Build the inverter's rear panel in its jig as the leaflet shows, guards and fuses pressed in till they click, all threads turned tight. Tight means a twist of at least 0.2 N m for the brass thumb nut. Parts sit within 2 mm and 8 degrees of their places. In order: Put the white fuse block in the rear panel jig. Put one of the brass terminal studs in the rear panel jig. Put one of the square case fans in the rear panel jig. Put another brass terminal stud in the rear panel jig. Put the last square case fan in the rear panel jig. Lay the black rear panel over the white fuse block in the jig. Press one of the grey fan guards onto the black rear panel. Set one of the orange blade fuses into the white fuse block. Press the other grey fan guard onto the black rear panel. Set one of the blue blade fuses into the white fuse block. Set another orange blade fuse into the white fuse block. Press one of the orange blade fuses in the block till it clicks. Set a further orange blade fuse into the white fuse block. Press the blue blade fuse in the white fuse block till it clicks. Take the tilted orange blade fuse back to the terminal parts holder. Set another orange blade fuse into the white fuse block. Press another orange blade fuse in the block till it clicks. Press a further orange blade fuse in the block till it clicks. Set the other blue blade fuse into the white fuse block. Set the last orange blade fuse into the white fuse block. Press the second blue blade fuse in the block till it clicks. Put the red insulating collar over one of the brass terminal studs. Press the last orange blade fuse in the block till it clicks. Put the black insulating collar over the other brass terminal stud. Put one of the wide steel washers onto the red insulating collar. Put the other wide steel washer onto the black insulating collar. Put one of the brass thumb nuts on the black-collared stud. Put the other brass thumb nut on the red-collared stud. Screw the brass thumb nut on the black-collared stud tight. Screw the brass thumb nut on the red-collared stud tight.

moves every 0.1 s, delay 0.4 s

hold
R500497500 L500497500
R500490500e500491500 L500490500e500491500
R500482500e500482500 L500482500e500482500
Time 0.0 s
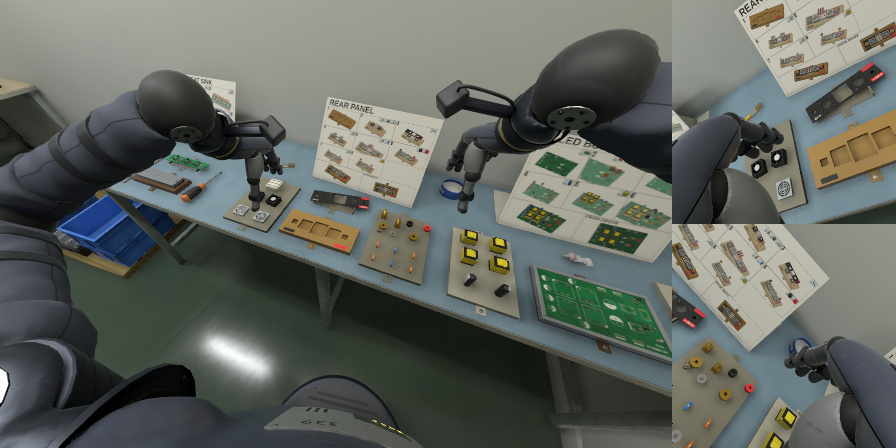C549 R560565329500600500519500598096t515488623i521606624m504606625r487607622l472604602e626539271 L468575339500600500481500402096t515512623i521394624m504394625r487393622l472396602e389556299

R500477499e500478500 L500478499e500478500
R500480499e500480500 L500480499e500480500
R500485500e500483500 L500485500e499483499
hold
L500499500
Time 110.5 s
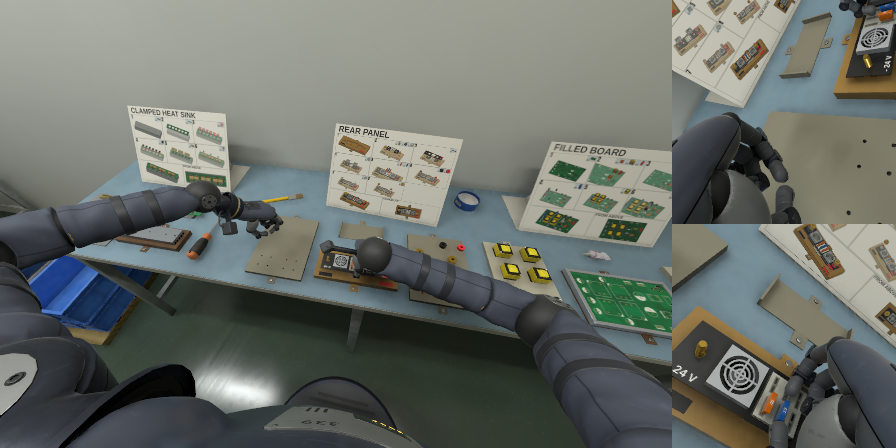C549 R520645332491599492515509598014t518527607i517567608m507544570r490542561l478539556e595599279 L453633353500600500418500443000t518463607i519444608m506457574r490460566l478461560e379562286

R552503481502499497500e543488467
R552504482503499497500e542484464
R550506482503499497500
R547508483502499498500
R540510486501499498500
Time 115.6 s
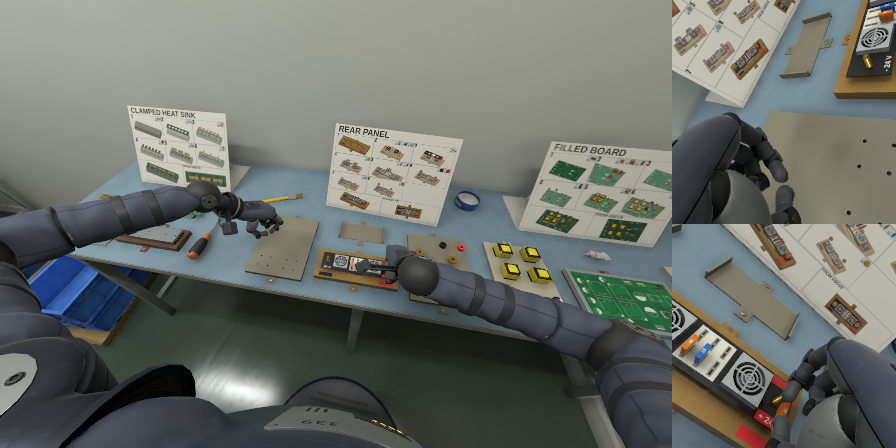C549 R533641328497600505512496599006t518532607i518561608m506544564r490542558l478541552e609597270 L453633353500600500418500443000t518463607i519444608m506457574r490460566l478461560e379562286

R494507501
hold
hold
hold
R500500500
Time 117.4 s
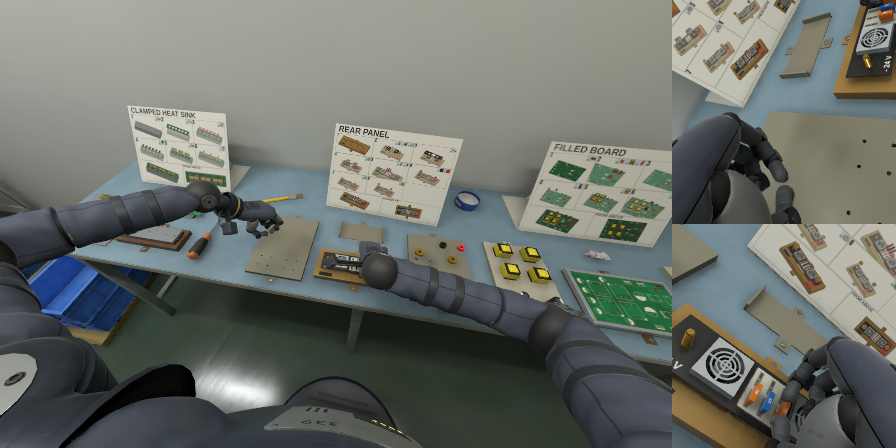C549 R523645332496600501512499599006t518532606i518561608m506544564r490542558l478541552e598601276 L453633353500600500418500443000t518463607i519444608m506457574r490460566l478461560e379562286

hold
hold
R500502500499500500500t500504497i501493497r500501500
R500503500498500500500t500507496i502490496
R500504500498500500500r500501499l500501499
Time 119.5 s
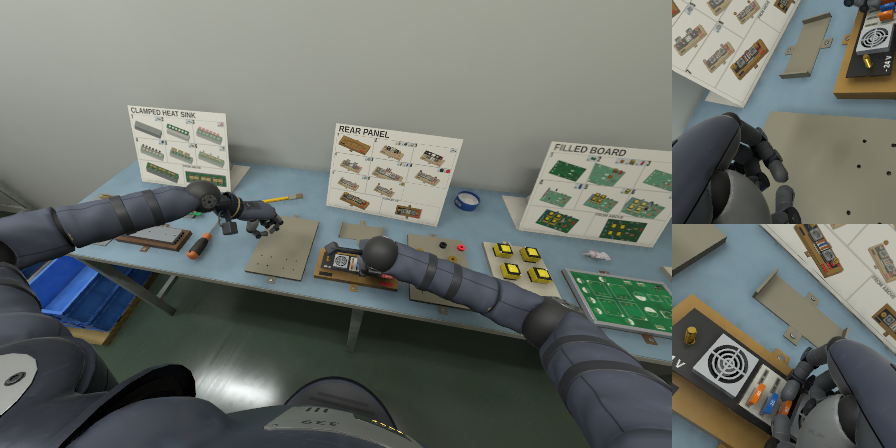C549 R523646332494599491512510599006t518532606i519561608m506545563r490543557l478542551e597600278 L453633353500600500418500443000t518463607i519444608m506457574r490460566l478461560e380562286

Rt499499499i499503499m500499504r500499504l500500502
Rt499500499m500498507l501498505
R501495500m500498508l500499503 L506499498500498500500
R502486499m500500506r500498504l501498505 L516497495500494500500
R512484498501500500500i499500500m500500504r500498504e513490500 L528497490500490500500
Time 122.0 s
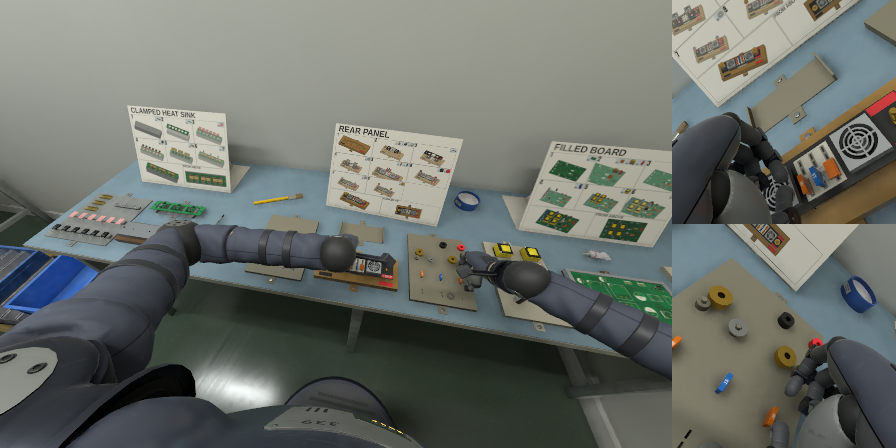C549 R596647324500600500513500599013t517527606i517567607m506543574r490540566l479539560e637577236 L513640333500600500482500402000t518463607i519444608m506457574r490460566l478461560e427590313

R500510499 L505511500
R500510499 L501509500
R500507500 L499509500
R499505500t500504500i500496500 L499510500
L499512500
Rt500504500i500495500 L499514499
Ri500495500 Lt500502501
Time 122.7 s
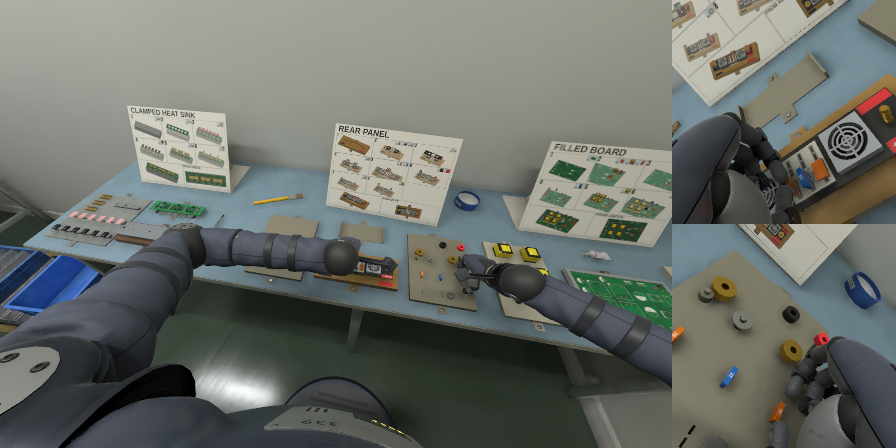C549 R596651324500600500513500599013t517527606i517567607m506543574r490540566l479539560e636579236 L515645333500600500482500402000t518463606i519444607m506457574r490460566l478461560e428592312

Rt500502500i500495500 L498509499t500499501i500501501m500500499r500500499l501500499
Rt500502500i500499500 L498503499t500498500i500502500m500500497r500500497l501500497
Rt500499500i500498499r500500499 L498496499e501495503
Rt501502499i501497498m500500497r500500497l500500497 L499492500m500500497r500500497l501500497
Rl501500497 L501490500t500502502i499497502m500500502r500500502l500500502
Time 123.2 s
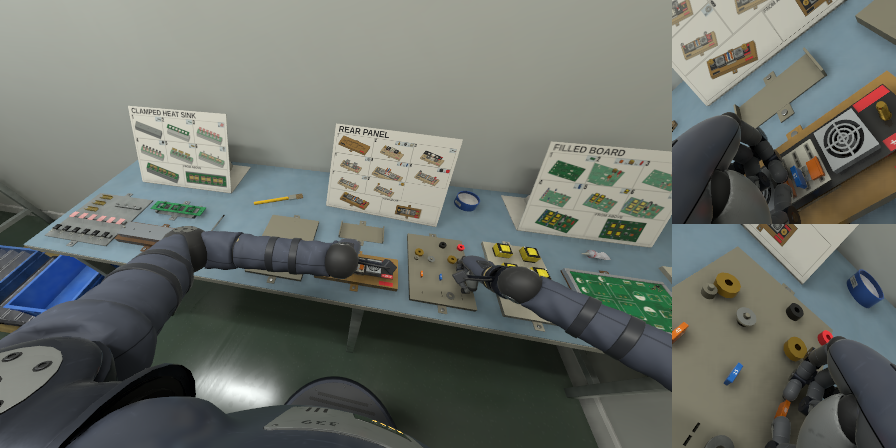C549 R596652324500600500513500599006t517531606i518561608m506543574r490540566l479539560e636580237 L515646334501600501482501402000t518462604i519445606m506457574r490460566l478461560e429593312

R500500500t501504499i501496499m500500497r500500497 L507493498r500500502l500500502
Rt500503499m500500497r500500497l501501498 L513497497
R500499501m500500497l500500498 L511502498m500500502r500500502l500500501
R500497500i500495498m500500497r500500497l500500498 L504506500l500500501
R500493500m500500497l500500498 L500509500
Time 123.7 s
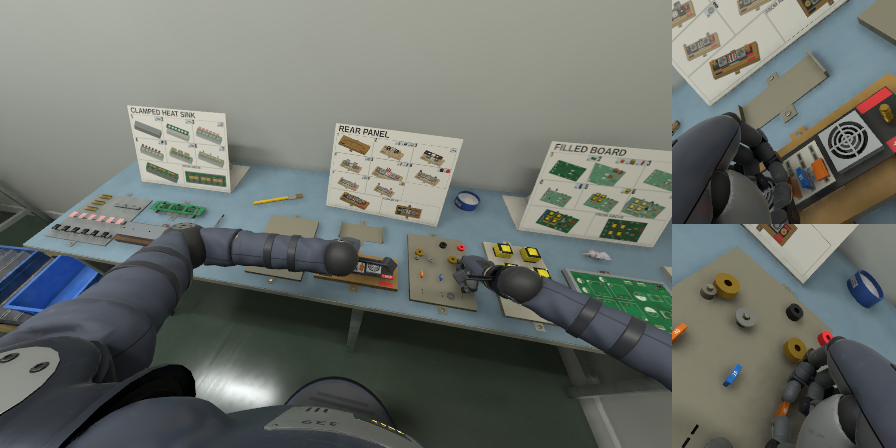C549 R596652324500600500513500599005t518532606i518561608m507543571r490540563l479539557e637579236 L516643333500600500482500402000t518462606i519444607m507457573r490460564l479461558e430592313

R500490500 L499511500
R500489500m500501498r500501498l500501498 L499512499
R500490501 L498514499t500501501
L498513499t500502501
R500498501t500503498r500502499l500501499 L498509499t500500501i500501501m500500498r500499498l500500499
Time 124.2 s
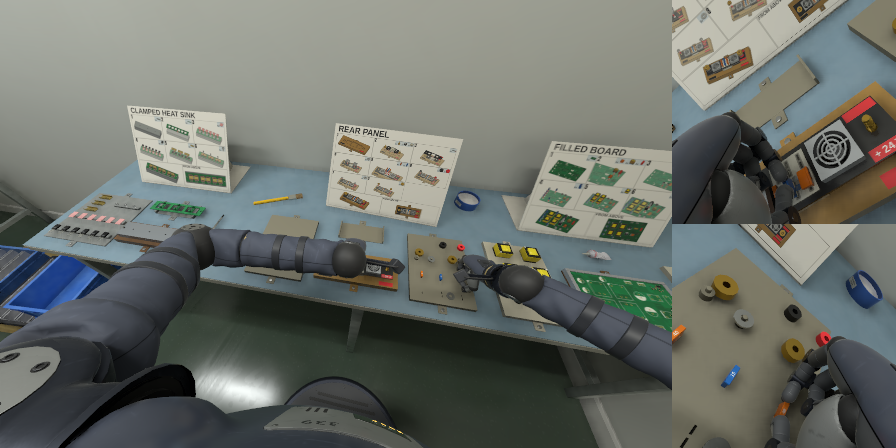C549 R596649324500600500513500599005t518532607i518560608m507543566r490540559l479540554e637578236 L519645333501600501482501402000t518462605i519444607m507457575r490460566l479461559e433593313

L498503499t500498500i500502500m500500497r500500497l501500497
L498497499m500500497r500500497
L499492499m500500497r500500497l501499497e501494504
L501490499t500503502i500498502m500500502r500500502l500500502
L507493498r500500502
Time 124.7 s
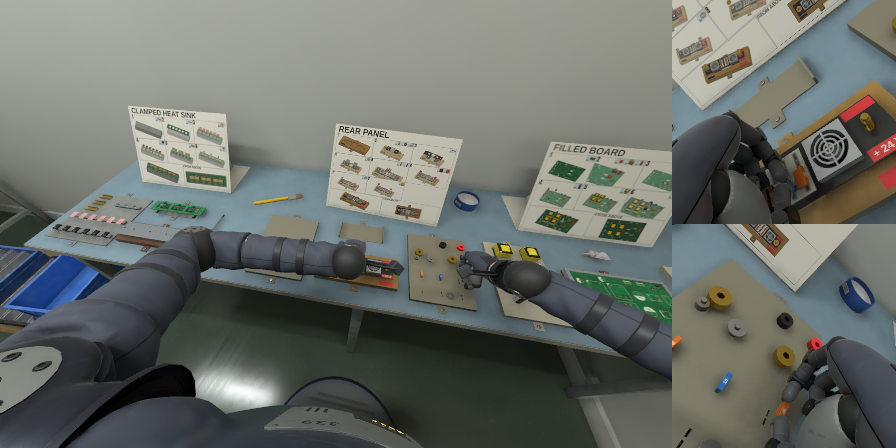C549 R596647324500600500513500599005t518532607i518560608m507544565r490542557l478541552e637577236 L519646333501600501482501402000t518461604i519445606m507457573r490460565l479461559e433594313

L512498497l500500503
R500501500 L509503498r500500501
L503506499r500500501
L500509500
L499510500
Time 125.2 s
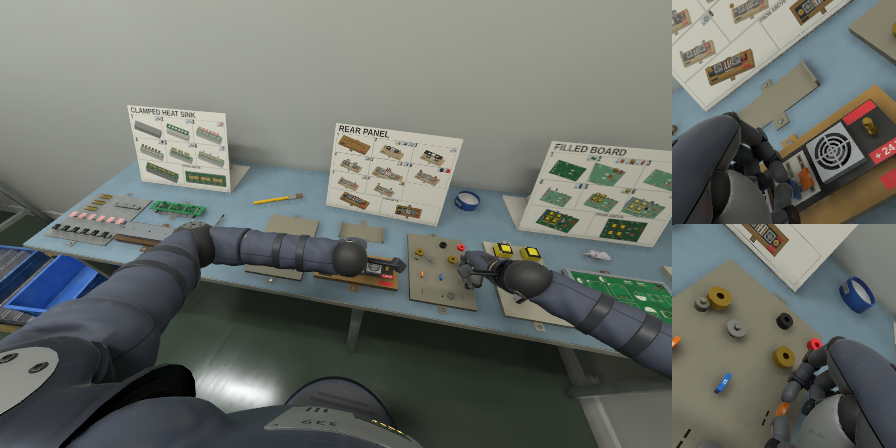C549 R596646324500600500513500599005t518532607i518560608m507544565r490542557l478541552e637577236 L521643332500600500482500402000t518462606i519444608m507457574r490460565l479461559e435592314

L500510500
L500508500
L500507499i499499501
L499503499
L499497499i499498502
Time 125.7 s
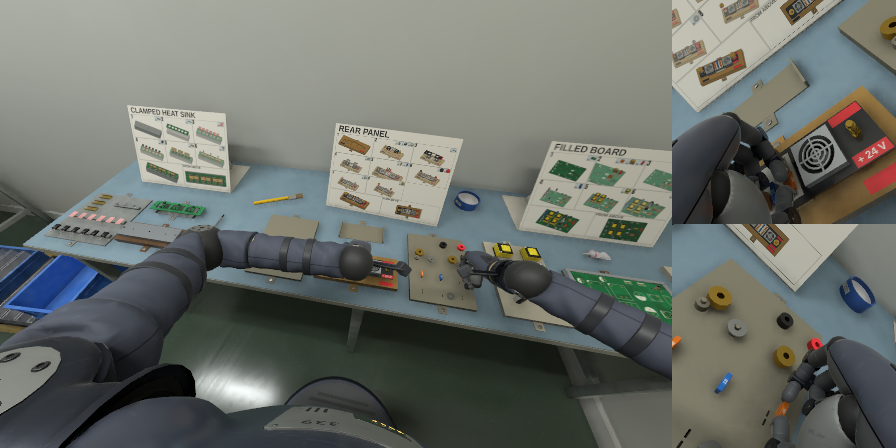C549 R596646324500600500513500599005t518532607i518560608m507544565r490542557l478541552e637577236 L522646332500600500482500402000t518463606i519444607m507457574r490460566l479461559e436594313

L499490500
L500487500
L498488500e500492504
L490489502
L480490504
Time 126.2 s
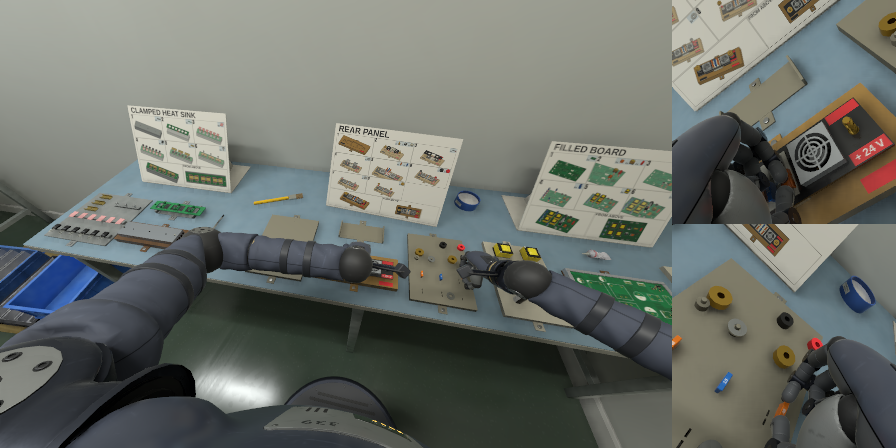C549 R596647324500600500513500599005t518532607i518560608m507544565r490542557l478541552e637577236 L522647331500600500482500402000t518463607i518443608m507457574r490460566l479461559e436594313

L478494504
L482497504
L490499502
hold
hold
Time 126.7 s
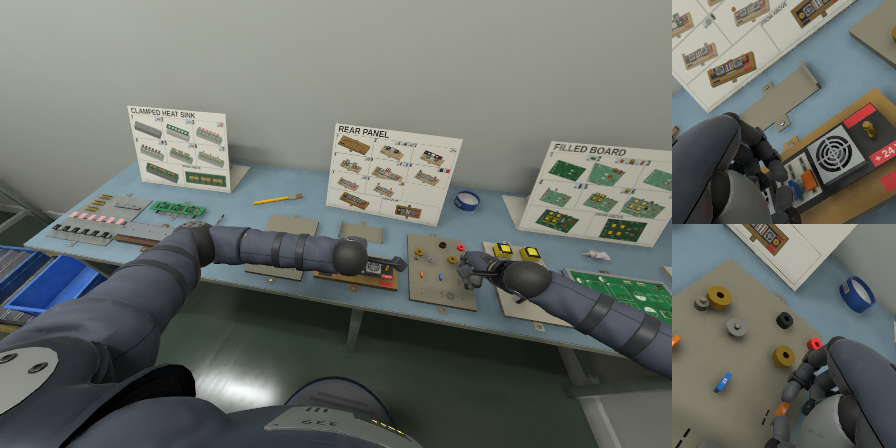C549 R596647324500600500513500599005t518532607i518560608m507544565r490542557l478541552e637577236 L516641332500600500482500402000t518463606i518443608m507457574r490460566l479461559e429591313

hold
R490495502 L491494503500503501500
R479490504501500501500 L480488506500507500500
R466488506e493507519 L467487511500512500500e458477494
R456490508 L458489514500515500500e448473487
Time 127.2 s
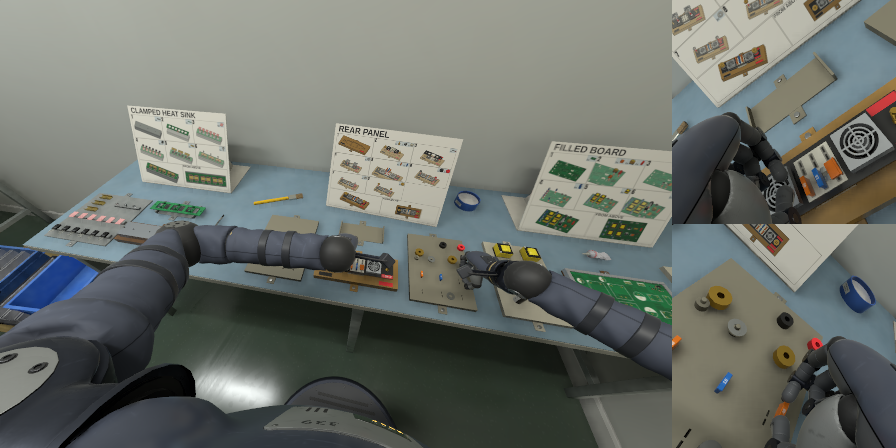C549 R595647324500600500513500599005t518532607i518560608m507544565r490542557l478541552e637577236 L513640333500600500482500402000t518463606i518443608m507457574r490460566l479461559e427590313

R450492509501500501500 L453491515500517500500e445471480
R448493509 L451492516500518500500
R448494509501500501500 L451493516499519499500
R447495510502500501500 L451494516499519499500
R448496510e469518535 L451495516500519500500
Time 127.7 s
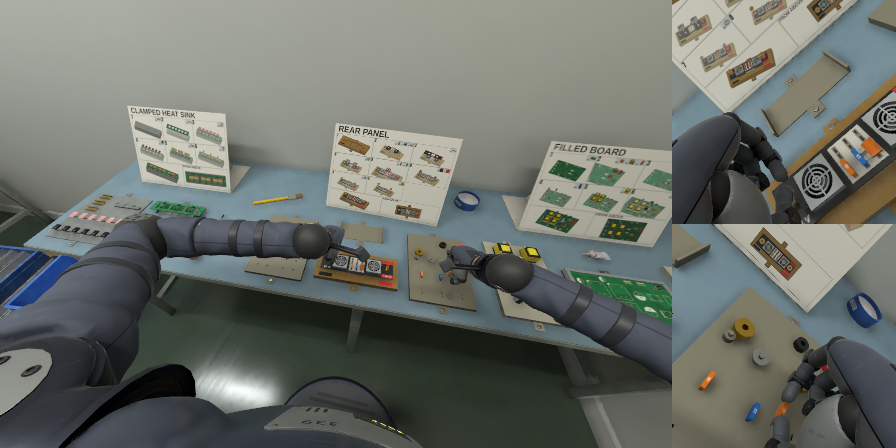C549 R580642327499600501513499599005t518532607i518560608m507544565r490542557l478541552e632583246 L498635338499600500464500407000t518463606i518443608m507457574r490460566l479461559e405579307

R448496509501500501500e467516534 L451497516500518500500
R448497509e464515532 L453498516500517500500
R447498509501500501500e461514531 L457499514500516500500
R448498510502500501500 L466501511500514500500
R450500509 L476503508500510500500
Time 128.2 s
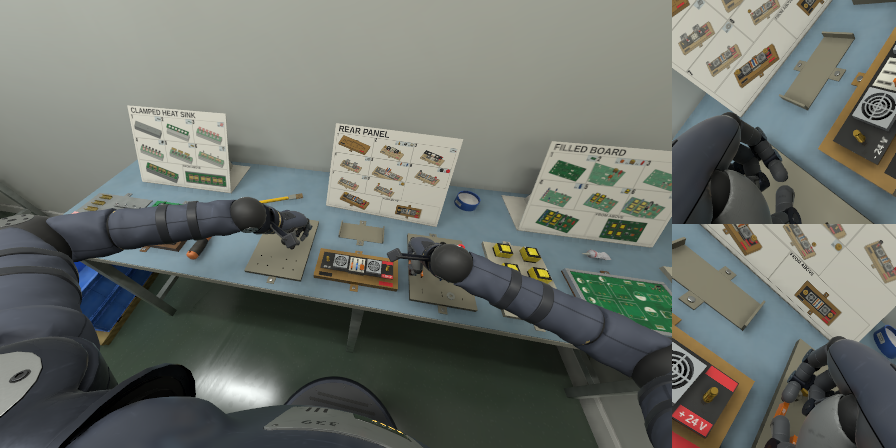C549 R549639333497600504513497599005t518532607i518560608m507544565r490542557l478541552e617593264 L469632347500600500432499427000t518463606i518443608m507457574r490460566l479461559e384565292

R456502508501500501500 L488503504500505500500
R465504506501500501500t499503497i501496498 L496501501500502500500
R480510503e483504506
R493515500
R500511500
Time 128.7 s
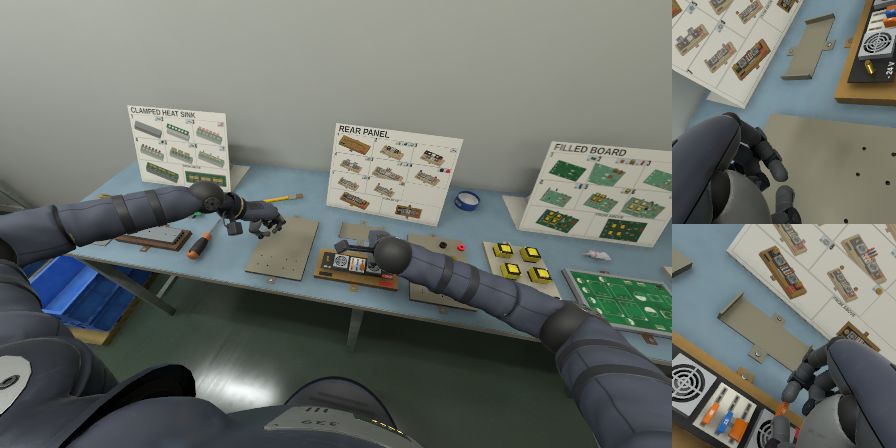C549 R522639338495600506513495599005t518532607i518560608m507544565r490542557l478541552e596600278 L453632353500600500418500443000t518463606i518443608m507457574r490460566l479461559e380561286

hold
R501500500
hold
hold
hold
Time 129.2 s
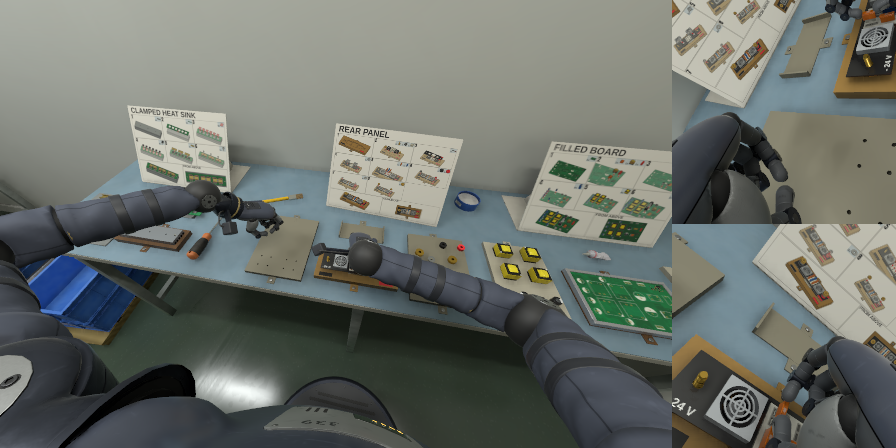C549 R516644339495600506513495599005t517532606i518561608m507544565r490542557l478541552e590602279 L453633353500600500418500443000t518463606i518443608m507457574r490460566l479461559e379561286

hold
R500501500501501502500
R501503500501503503500
R501503500
R501502500
hold
R500501499499500500500
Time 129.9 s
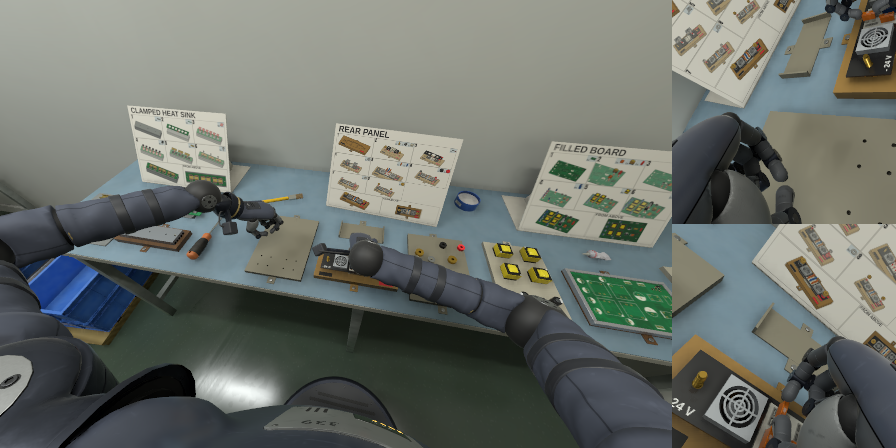C549 R517644339493599507515494599005t517532606i518561608m507544565r490542557l478541552e591603278 L453633353500600500418500443000t518463606i518443608m507457574r490460566l479461559e380561286

R500502500494500501500
R500502502490500502500
R501502502491500502500
R501502501495500501500
R500502501
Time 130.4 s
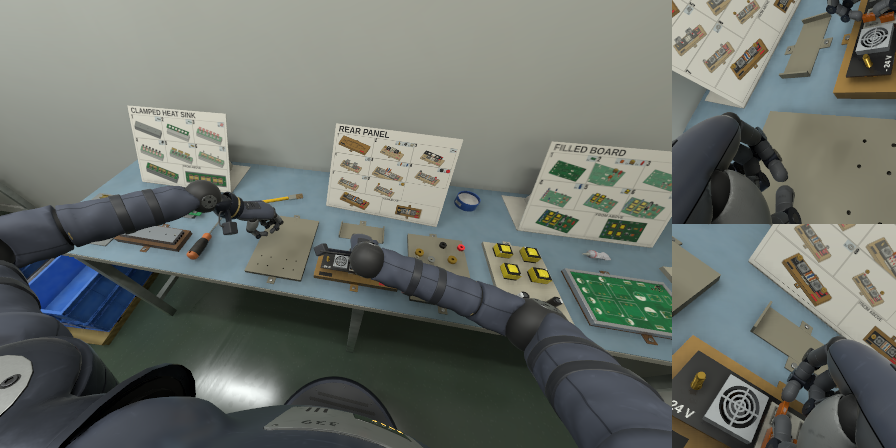C549 R517645339492600504516497599005t517533606i518561608m507544565r490542557l478541552e591603278 L453633353500600500418500443000t518463606i518443608m507457574r490460566l479461559e380561286

hold
hold
hold
R500502500499500500500t500503499i501493497
R500503500498500500500t500506497i501491495
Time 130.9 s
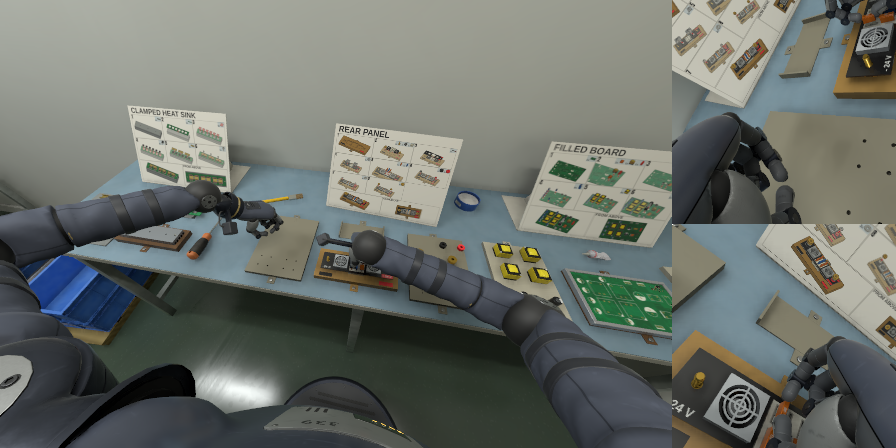C549 R517645339490599495516506598005t517533606i518561608m507544565r490542557l478541552e590602280 L453633353500600500418500443000t518463606i518443608m507457574r490460566l479461559e380561286

R500504500t501507497i502489495m500501499
R500505500499500500500t501508496m500501498r499501499
R500506500498500500500l500500499
R500507500
hold
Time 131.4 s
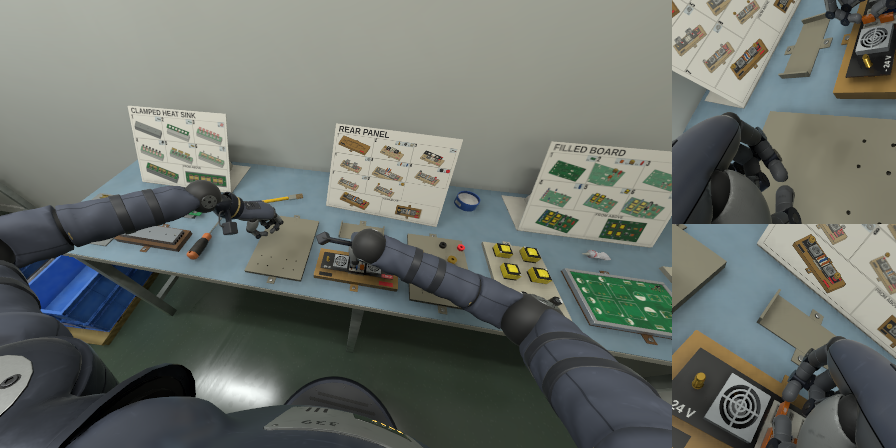C549 R517645339490599494516508598006t517532606i518561608m507545564r490542557l478541552e590602280 L453633353500600500418500443000t518463606i518443608m507457574r490460566l479461559e380561286

hold
R501502500
R501500500
hold
hold
